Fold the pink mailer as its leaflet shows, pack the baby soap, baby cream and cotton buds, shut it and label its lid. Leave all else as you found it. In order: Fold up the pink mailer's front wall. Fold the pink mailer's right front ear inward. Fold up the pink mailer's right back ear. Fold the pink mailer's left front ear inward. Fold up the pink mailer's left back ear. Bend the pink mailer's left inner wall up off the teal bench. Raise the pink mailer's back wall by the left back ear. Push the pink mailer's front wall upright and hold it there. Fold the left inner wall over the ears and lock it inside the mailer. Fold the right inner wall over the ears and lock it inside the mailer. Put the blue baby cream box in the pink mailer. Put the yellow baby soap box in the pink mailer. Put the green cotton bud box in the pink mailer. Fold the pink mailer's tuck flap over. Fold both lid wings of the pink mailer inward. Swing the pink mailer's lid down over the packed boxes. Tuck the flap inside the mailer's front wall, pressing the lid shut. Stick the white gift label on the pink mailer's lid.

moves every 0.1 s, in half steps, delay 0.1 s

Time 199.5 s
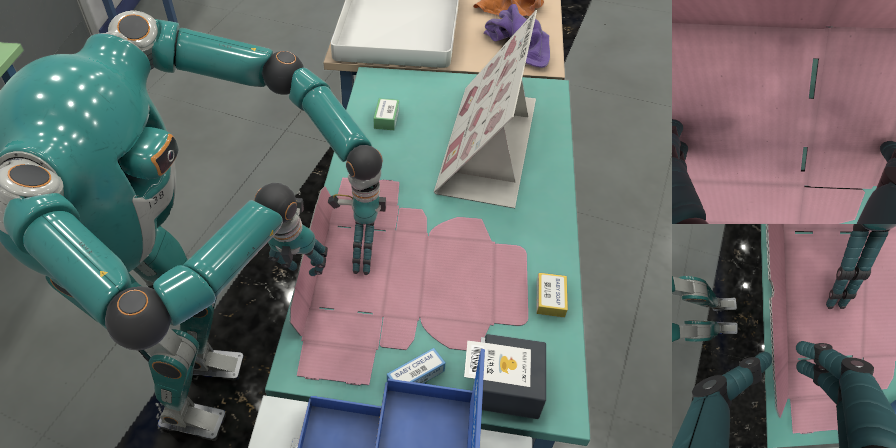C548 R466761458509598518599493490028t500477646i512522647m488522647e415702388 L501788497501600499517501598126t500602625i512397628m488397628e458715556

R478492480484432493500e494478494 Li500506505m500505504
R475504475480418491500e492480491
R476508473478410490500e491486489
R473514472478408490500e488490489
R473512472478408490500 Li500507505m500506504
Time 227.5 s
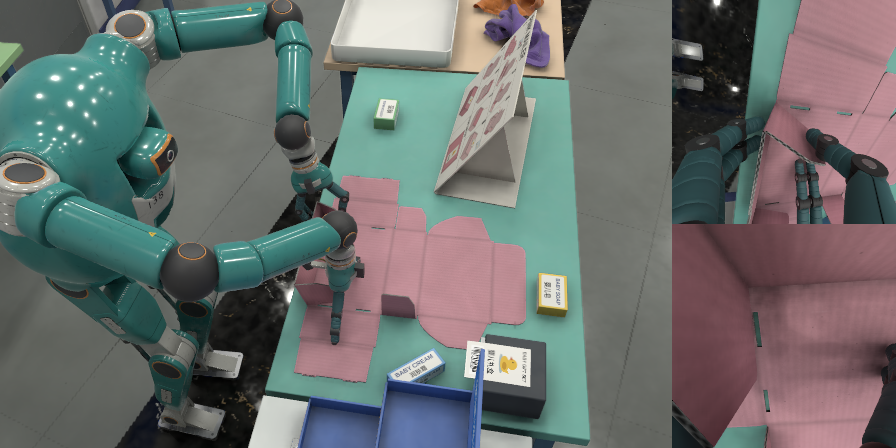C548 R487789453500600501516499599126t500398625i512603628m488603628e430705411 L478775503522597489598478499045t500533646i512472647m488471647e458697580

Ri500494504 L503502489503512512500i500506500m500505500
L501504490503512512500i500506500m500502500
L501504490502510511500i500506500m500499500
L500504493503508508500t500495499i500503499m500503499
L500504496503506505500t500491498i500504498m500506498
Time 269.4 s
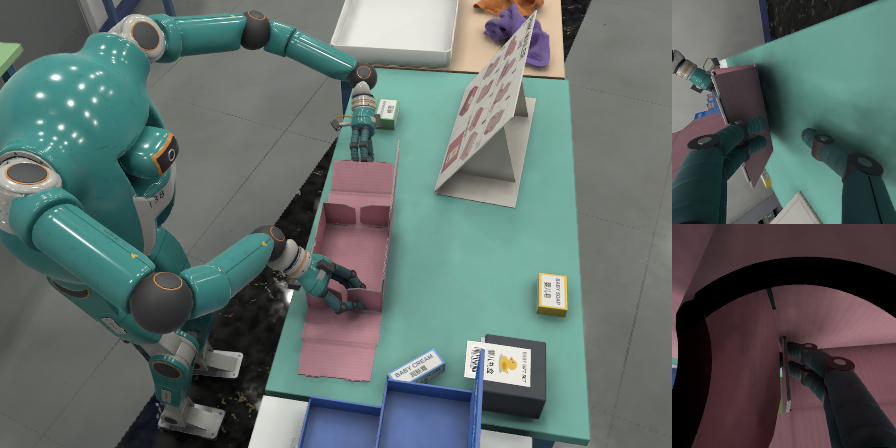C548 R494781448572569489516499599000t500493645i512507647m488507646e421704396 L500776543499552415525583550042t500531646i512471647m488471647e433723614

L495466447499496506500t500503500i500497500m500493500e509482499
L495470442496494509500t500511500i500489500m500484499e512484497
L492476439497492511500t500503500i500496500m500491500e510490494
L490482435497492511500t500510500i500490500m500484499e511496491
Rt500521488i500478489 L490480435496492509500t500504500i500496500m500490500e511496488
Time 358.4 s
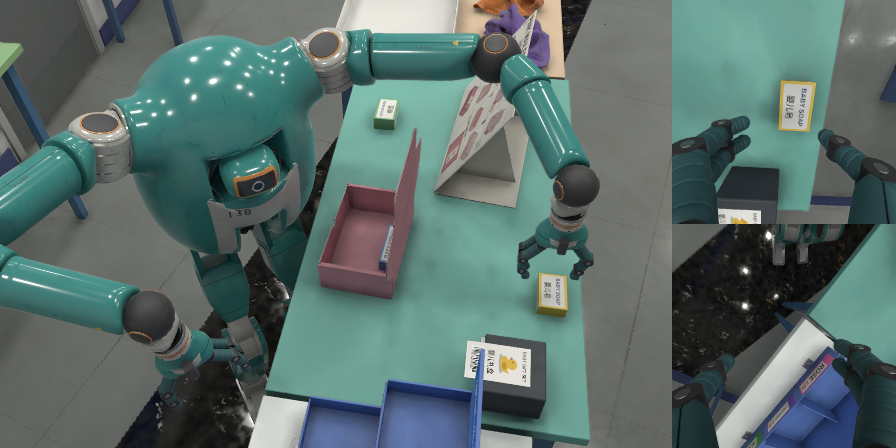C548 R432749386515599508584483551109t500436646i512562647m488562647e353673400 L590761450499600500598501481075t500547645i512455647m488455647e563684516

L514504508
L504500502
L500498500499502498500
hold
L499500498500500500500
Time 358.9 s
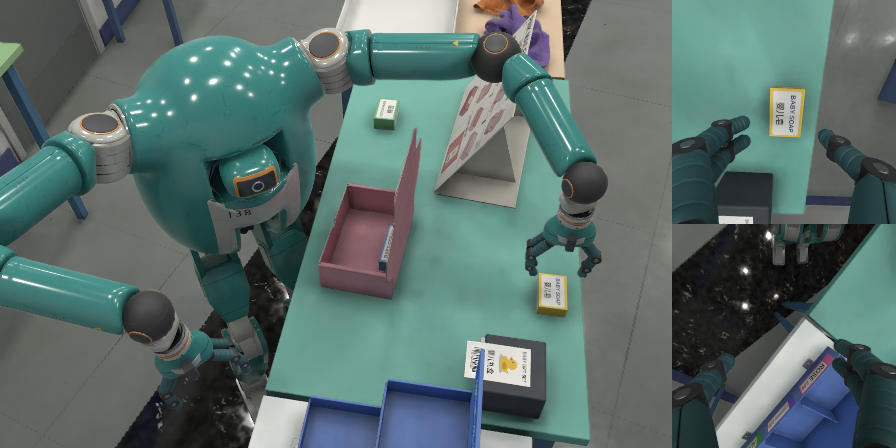C548 R432749386515599508584483551109t500436646i512562647m488562647e353673400 L593761451500600500598500480075t500547645i512455647m488455647e563684516

hold
L500502500
L500512500
L500526500
L500544500500502500500
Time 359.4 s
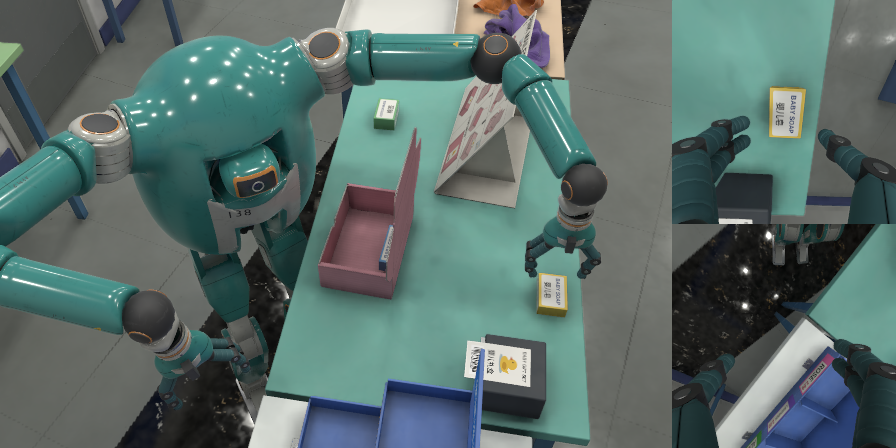C548 R432749386515599508584483551109t500436646i512562647m488562647e353673400 L593763451500600500598500480075t500547645i512455647m488455647e563684516

L500556500
L500560500
L500556500t500496500i500504500m500504500
L500544500t500488500i500512500m500512500
L500532500t500488500i500512500m500512500
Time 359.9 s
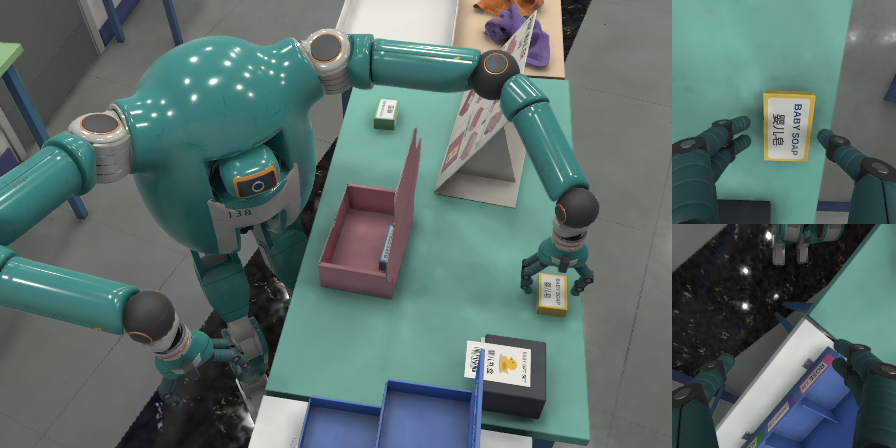C548 R432749386515599508584483551109t500436646i512562647m488562647e353673400 L593778451500600500598500480071t500544645i512457647m488457647e563692513

L500518500t500488500i500512500m500512500
L500508500t500500499i500499500m500499500
L500504500t500498499i500500499m500500499
Lt500494499i500503499m500503499
Lt500493499i500505499m500505499
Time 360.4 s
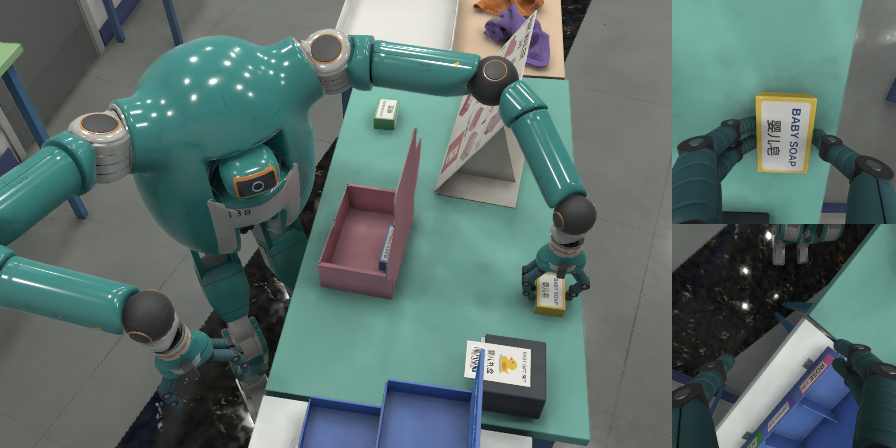C548 R432749386515599508584483551109t500436646i512562647m488562647e353673400 L593781451500600500598500480054t500536645i512465646m488465646e563695512

Lt500490499i500508499m500508499
Li500509499m500509499
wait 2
L500488500t500490498
L500472500e499478503
L500448500
L500428500
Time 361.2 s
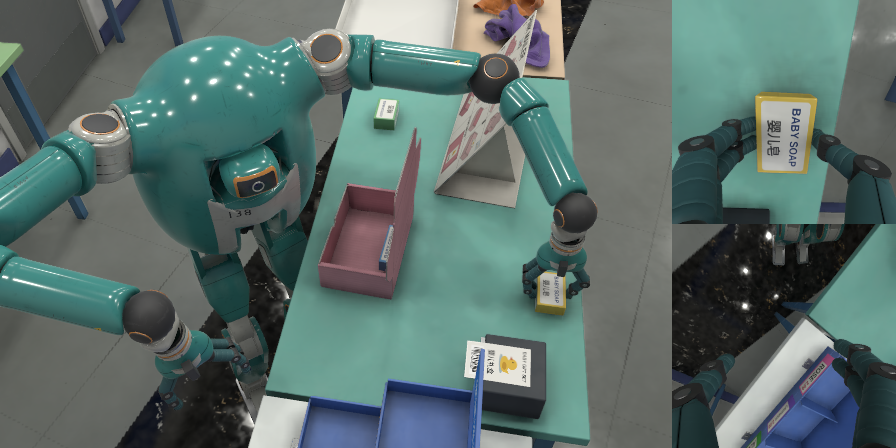C548 R432749386515599508584483551109t500436646i512562647m488562647e353673400 L593779451500600500598500480052t500535645i512466646m488466646e563693513

L501422502
L500422500
L500442500
L500464500
L500484500
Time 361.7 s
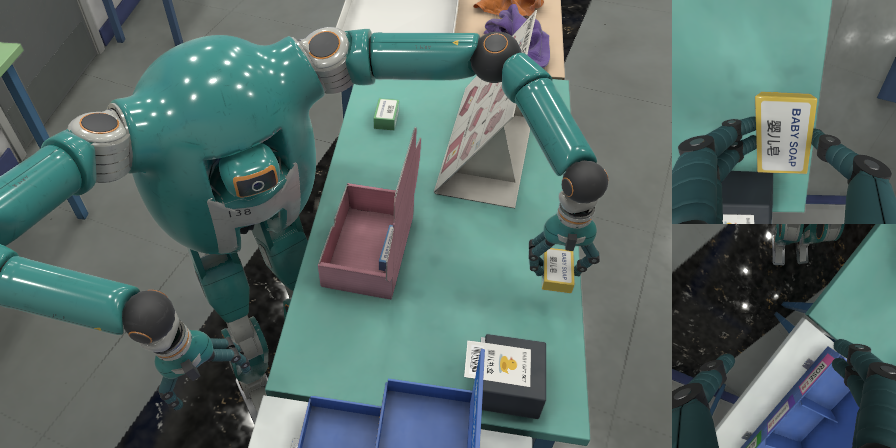C548 R432749386515599508584483551109t500436646i512562647m488562647e353673400 L593760451500600500598500480052t500535645i512466646m488466646e563684517

L500494500
hold
hold
L489498493
L474496488
L453494478500498500500e497486492
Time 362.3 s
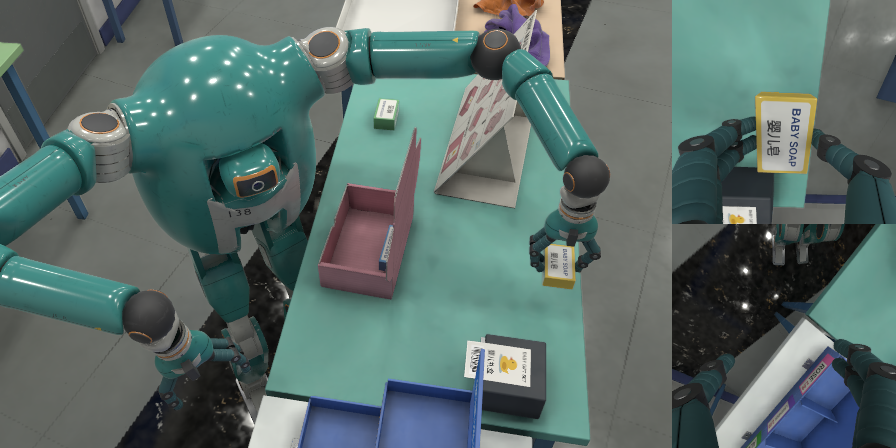C548 R432749386515599508584483551109t500436646i512562647m488562647e353673400 L592757451500600500598500480052t500535645i512466646m488466646e563683517

L434490470500496500500e495482489
L417488462500494500500e494486483
L407486457500494500500e492488476
L401488455500494500500e490490466
L401488455500494500500e488490462
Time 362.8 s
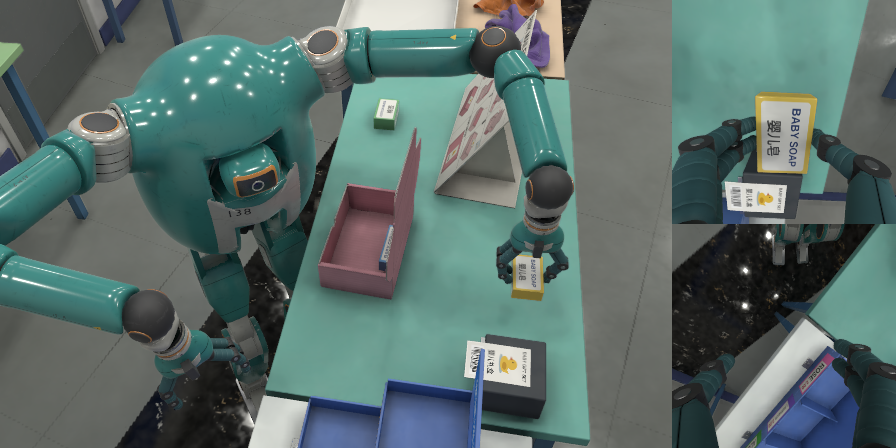C548 R432749386515599508584483551109t500436646i512562647m488562647e353673400 L573755442500600500599500483052t500535645i512466646m488466646e562679513

L401486455500494500500e485490457
L401488455501494502500e481492451
L401486455501494502500e479492447
L401486455500494500500e475492445
L401490455500494500500e471496443
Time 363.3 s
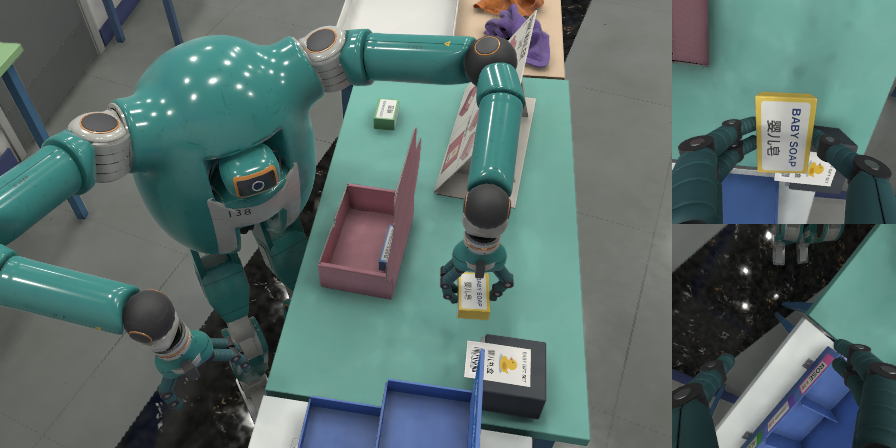C548 R432749386515599508584483551109t500436646i512562647m488562647e353673400 L546751429500600500599500489052t500535645i512466646m488466646e557676500

L400484454498496501500e466492441
L401488455498494501500e461494437
L402488457500494500500e456496438
L403486462500494500500e454494441
L405488472498494501500e455492450
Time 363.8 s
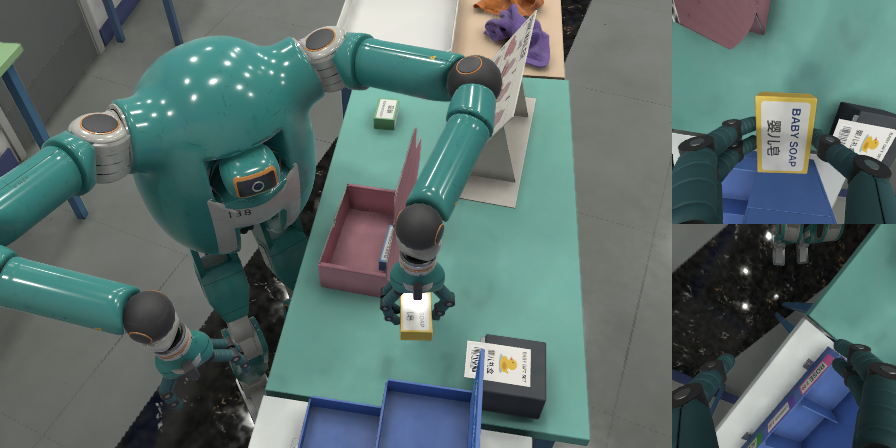C548 R432749386515599508584483551109t500436646i512562647m488562647e353673400 L519748417500600500600500495052t500535645i512466646m488466646e547675483

L410492495498494501500e465490467
L414492521498494501500e477486482
L419498548501494502500e490486495
L425498568501496502500e497484502
L432498576500494500500e499480506
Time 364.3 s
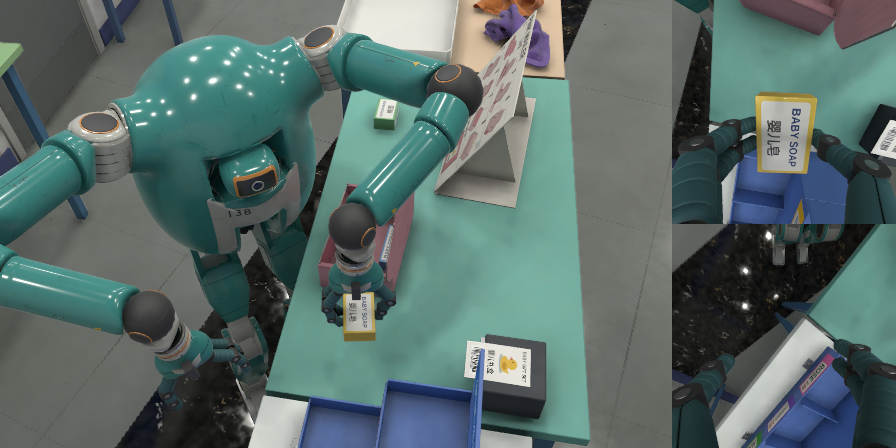C548 R432749386515599508584483551109t500436646i512562647m488562647e353673400 L494746419500600500600500501052t500535645i512466646m488466646e539672475

L442500577500494500500e501482506
L468500577501494502500e513488518
L497500575501494502500e525488532
L524498565501494502500
L539500556
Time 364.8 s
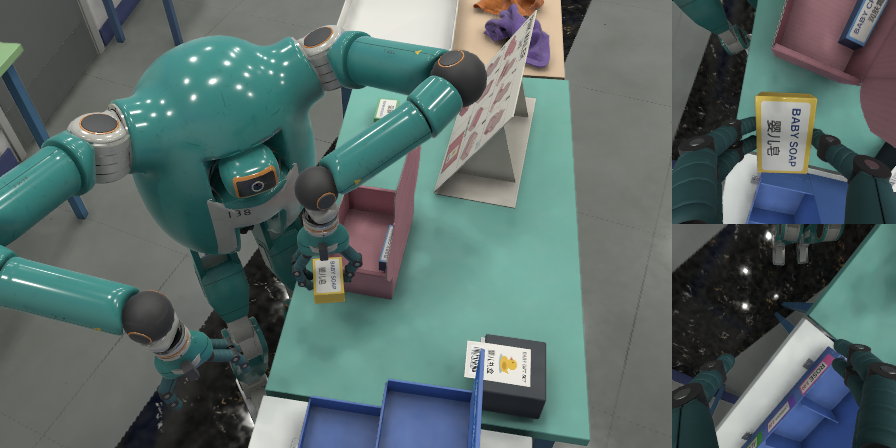C548 R432749386515599508584483551109t500436646i512562647m488562647e353673400 L482746440500600500600500506052t500535645i512466646m488466646e541667480

L536500539500498500500
L526500524500498500500
L514500510
hold
L500498500502500499500
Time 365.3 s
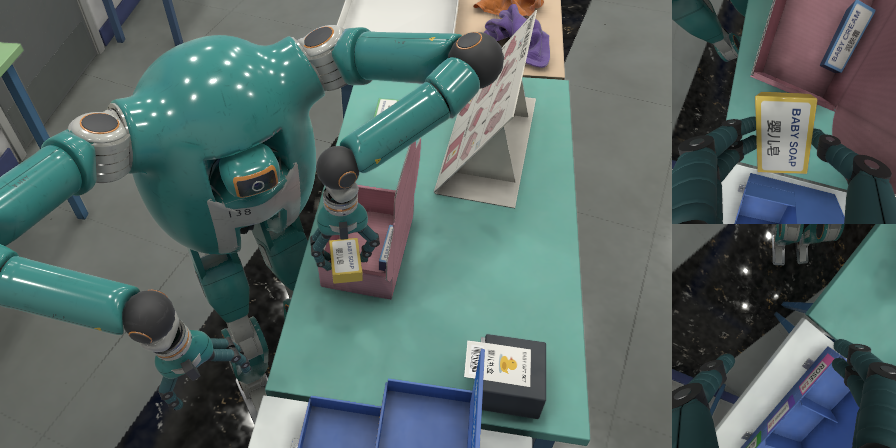C548 R432749386515599508584483551109t500436646i512562647m488562647e353673400 L490746450499600499600501508052t500535645i512466646m488466646e549667490

hold
B500500501
B498499506
B494497516
B490494528
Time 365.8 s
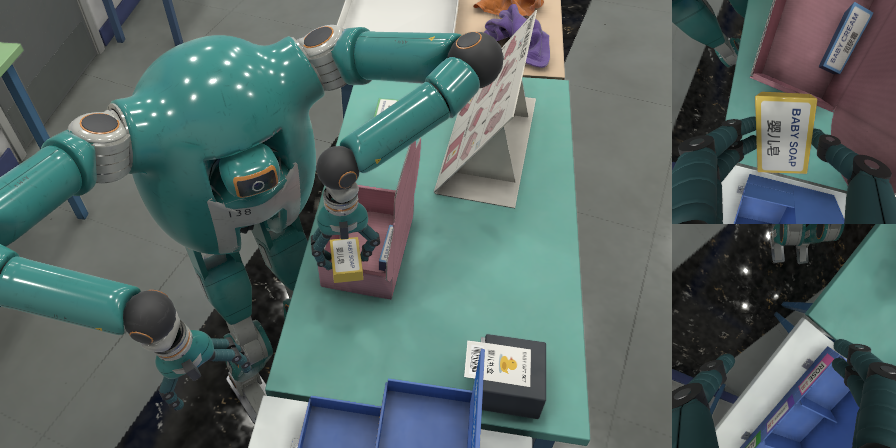C548 R433749386515599509584483551109t500436646i512562647m488562647e353673400 L490746450500600500600500509052t500535645i512466646m488466646e548667490

B486492539
B483490549
B480489558
B477487565
B476486571
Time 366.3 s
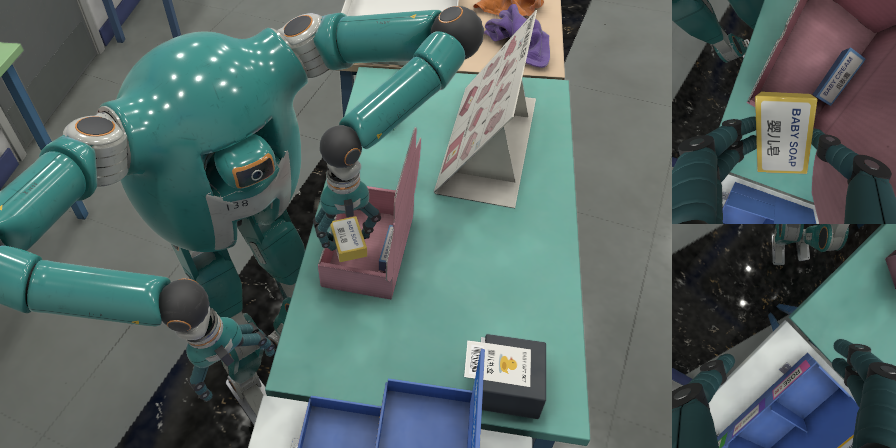C548 R445749393513599511575483564109t500436646i512562647m488562647e364673394 L491746465500600500597500525052t500535645i512466646m488466646e542667514

B475485574
B474484576
B474484576
B475484575
B476485571
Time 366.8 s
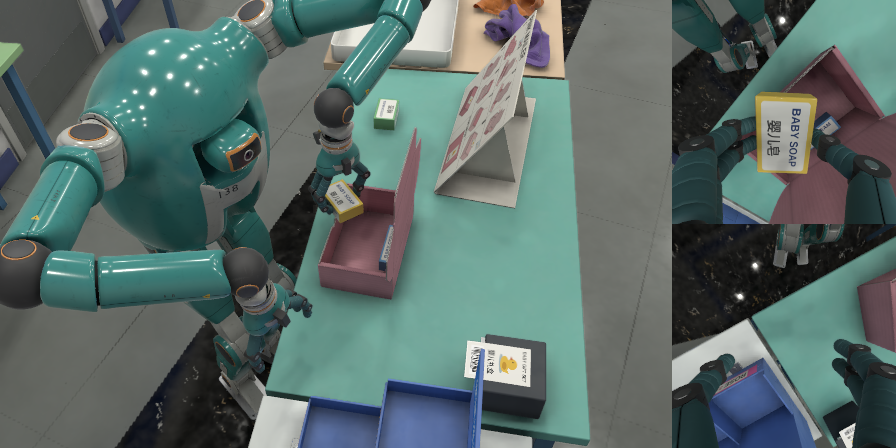C548 R463749409510599514554483583109t500436646i512562647m488562647e385673387 L487746492500600500586500551052t500535645i512466646m488466646e522667553

B477487565
B480489558
B483490550
B486492541
B490494530
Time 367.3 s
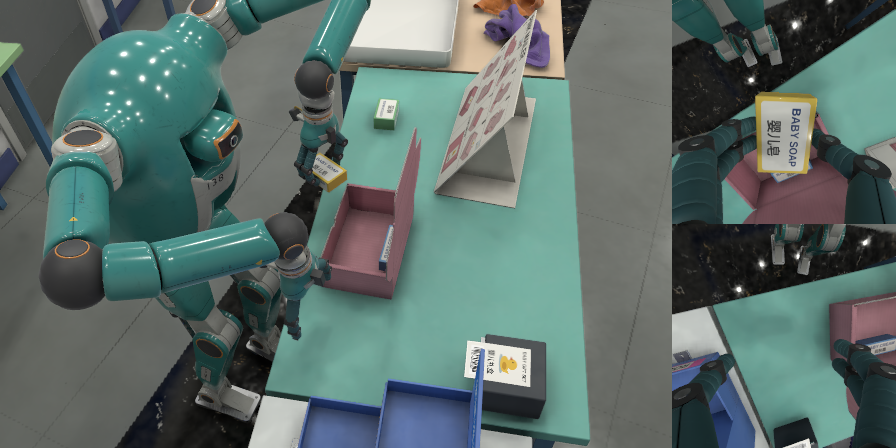C548 R474749426506599516532483593109t500436646i512562647m488562647e404673387 L477746512500600500571500570052t500535645i512466646m488466646e497667581

B494496519
hold
hold
hold
L500500500
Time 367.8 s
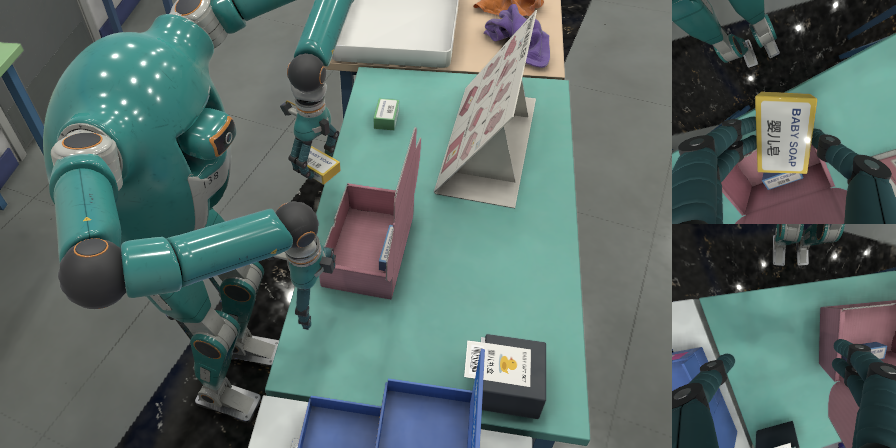C548 R476749431505599516526483595109t500436646i512562647m488562647e408673387 L474746517500600500567500575052t500535645i512466646m488466646e490667586

hold
hold
hold
L510504494500496500500
L521510485500488500500
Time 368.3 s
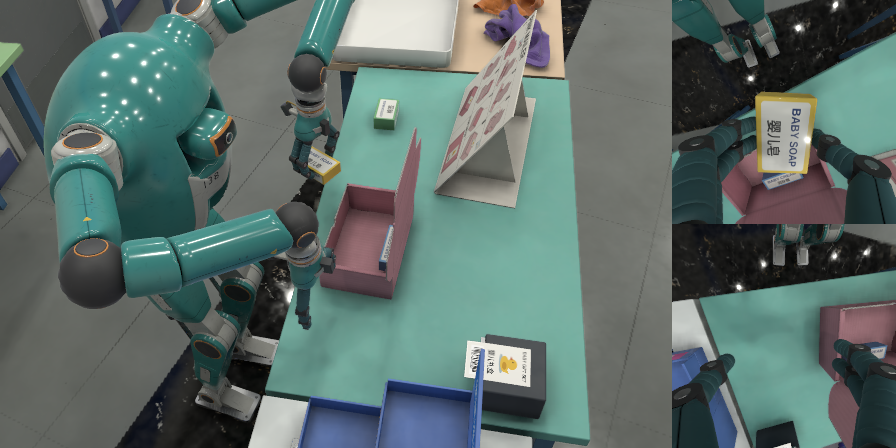C548 R476749431505599516527483595109t500436646i512562647m488562647e408673387 L474746517500600500567500575052t500535645i512466646m488466646e490667586

L537518472500480500500
L551524461500472500500
L565530450500464500500
L572536446499460498500
L565542450499464498500e508528448
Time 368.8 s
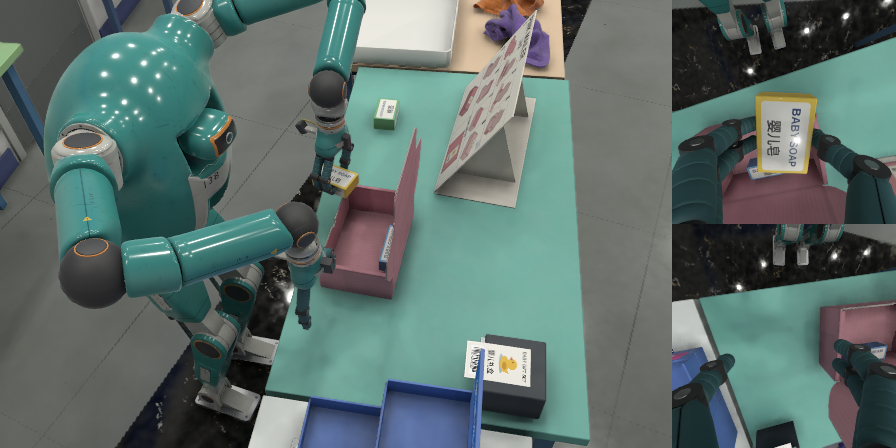C548 R476749431505599516527483595109t500436646i512562647m488562647e408673387 L486752508499600500549500587052t500535645i512466646m488466646e492672578

L554544459499470498500
L537546472499480498500
L521548485499488498500
L509550492
L503552498
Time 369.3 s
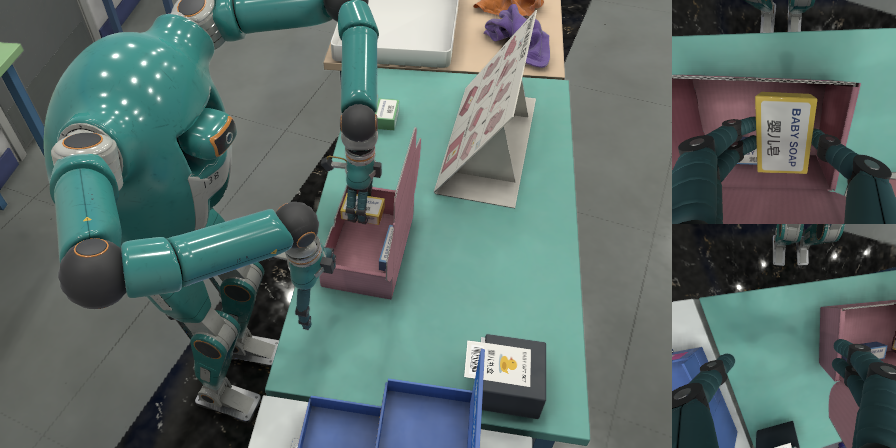C548 R476749431505599516527483595109t500436646i512562647m488562647e408673387 L499764499500600500526500597052t500535645i512466646m488466646e494681568

L500552500500500500500
L500546500e501522490
L499538498
L500530500
L500518500
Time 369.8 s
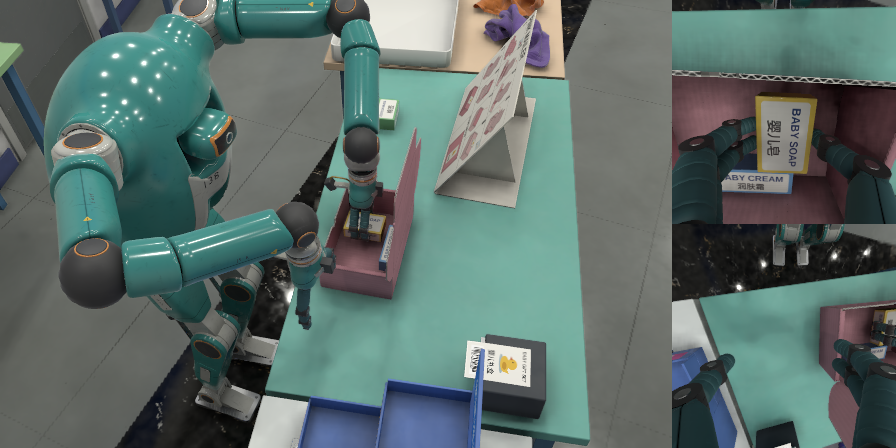C548 R476749431505599516527483595109t500436646i512562647m488562647e408673387 L499777498500600500525500597052t500535645i512466646m488466646e494688565

L500508500
hold
hold
L500500500
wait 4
L499502498
Lt500492499i500505500m500505500
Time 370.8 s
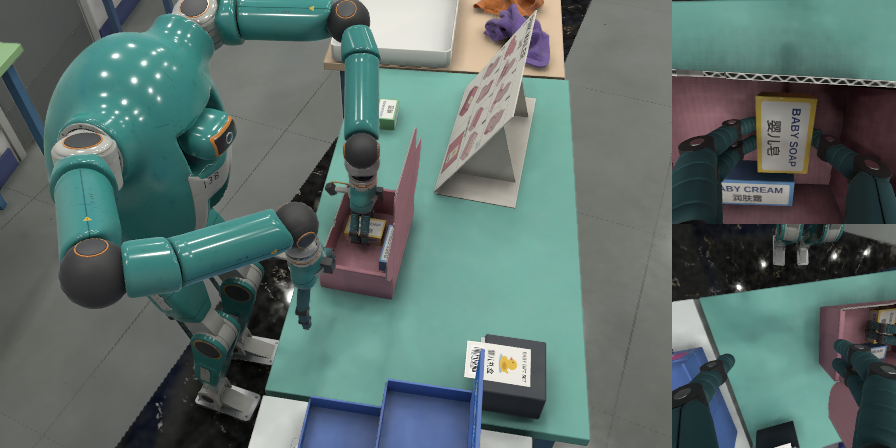C548 R476749431505599516527483595109t500436646i512562647m488562647e408673387 L499780498500600500525500597052t500535645i512466646m488466646e494690565

L500502500t500497500i500502500m500502500
Lt500501500i500499500m500499500
Lt500502500i500498500m500498500
Lt500503500i500497500m500497500
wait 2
Lt500501500
hold
L500496500
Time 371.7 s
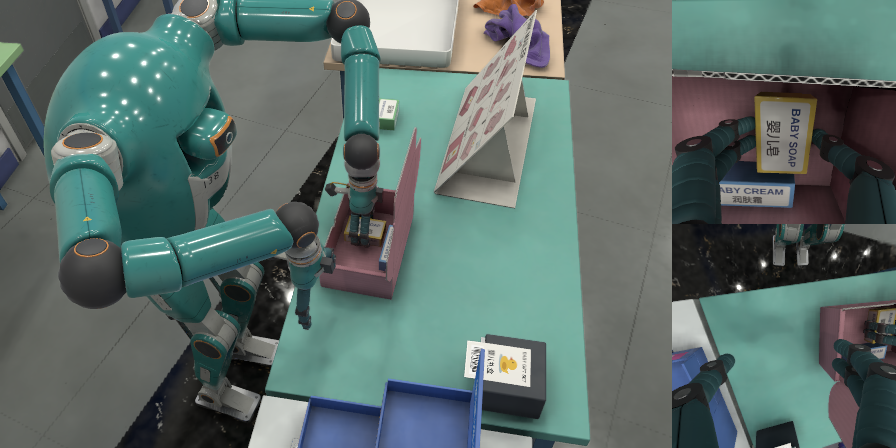C548 R476749431505599516527483595109t500436646i512562647m488562647e408673387 L499781498500600500525500597059t500538645i512463647m488463647e494691565

L498488501
L498474501
L500458500
L499438503
L498426508500502500500t500504500i500496500m500496500e497452518
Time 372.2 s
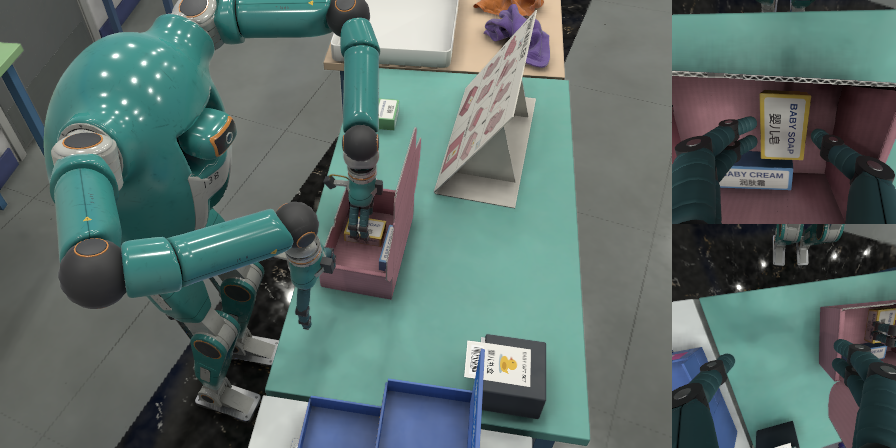C548 R476749431505599516527483595109t500436646i512562647m488562647e408673387 L499774498500600500525500597059t500539645i512463647m488463647e494687566

L499426522500510500500t500508500i500492500m500492500e496450531
L503436543501518502500e495458548
L510458569501528502500
L515480588500538500500
L517496603500544500500
